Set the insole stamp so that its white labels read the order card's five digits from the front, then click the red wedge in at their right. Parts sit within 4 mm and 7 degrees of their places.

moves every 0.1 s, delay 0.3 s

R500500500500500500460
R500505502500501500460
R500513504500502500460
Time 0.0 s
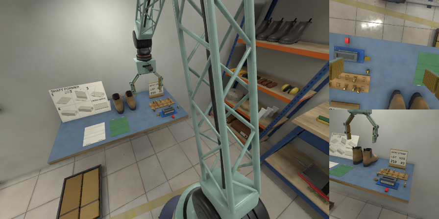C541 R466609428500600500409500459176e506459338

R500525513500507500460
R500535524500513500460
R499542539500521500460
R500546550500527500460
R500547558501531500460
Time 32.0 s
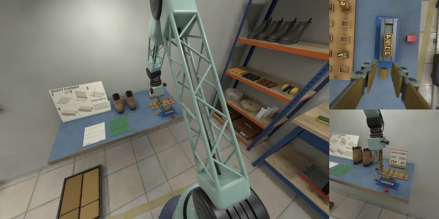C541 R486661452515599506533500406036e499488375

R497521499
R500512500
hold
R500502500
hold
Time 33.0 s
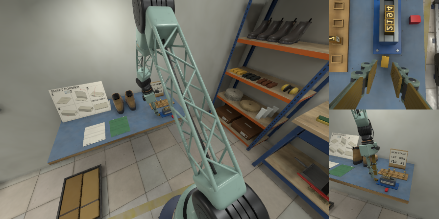C541 R476674448523597507529500404036e486497379

R500516500
R500514500
R500510499
R500504499
hold
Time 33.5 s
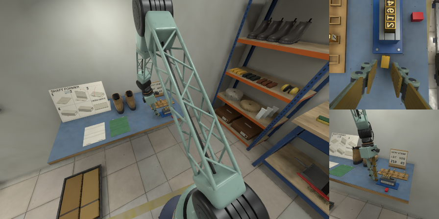C541 R476679448523597507529500404036e486500381

hold
R500500500500500500464
hold
hold
hold
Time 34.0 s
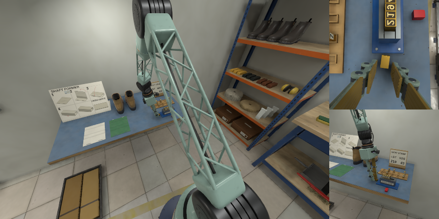C541 R476681448523597507529500404036e485501382

hold
hold
R500499500
R500496500
R500492500
R501480500500500501500
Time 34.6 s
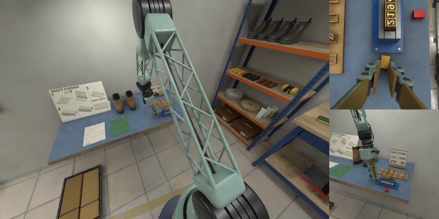C541 R476681448523597507529500404019e485502382

R503468501499500502500
R509456503495501504500
R514453506492502508500
R521460508487503513500
R526469510484503518500
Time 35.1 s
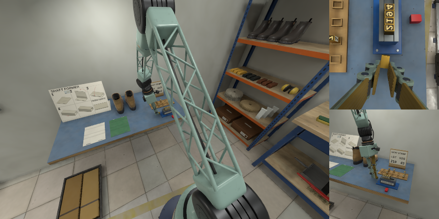C541 R477673448521597507529500404019e488496378

R527483512482502522500
R526493511482502525500
R524499511483502527500
R524501510485502530500
R525500511486502532500
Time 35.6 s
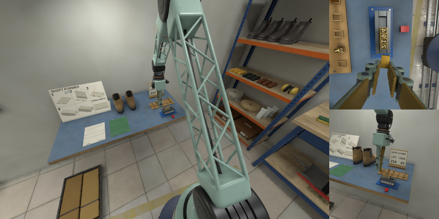C541 R488655452498599485527486405019e510491381

R526500511488502534500
R527500512490502536500
R527501511493502536500
R526503511495502535500
R524505510496502534500
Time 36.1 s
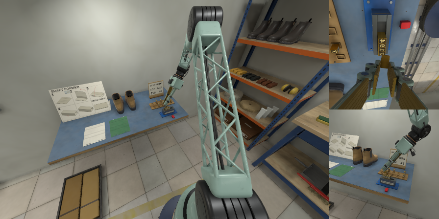C541 R500654457452579462535478409019e540510400

R522511509498502530500
R518516507499502525500
R511515503499502516500
R505510502500502508500
R501504500500501503500
